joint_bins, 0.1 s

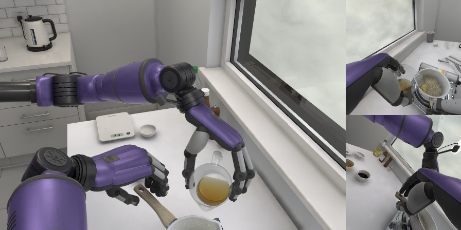R joints 89 31 -87 124 -148 77 -108, 722 -12 218, 34 6 -94, 84 42 33, 36, tips 26 51 217, 37 114 219, 7 113 219, -22 113 213, -48 116 191. L joints 80 9 -56 63 75 -69 19, 917 -86 256, -23 -34 -91, -83 56 0, 102, tips 26 -18 218, 36 -146 220, 7 -147 220, -22 -143 213, -48 -144 191. Torso joints 480. Camera 633 -674 934, 23 80 -55, 96 -27 0

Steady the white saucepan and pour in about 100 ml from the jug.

128 128 128 128 128 128 128 46 128 128 128 128 127 128 128 128 128 128 127 128 128 127 128 130 125 127 123 129 127 118 132 128 128 128 128 128 128 128 128 128 128 128 128 128 128 128 128
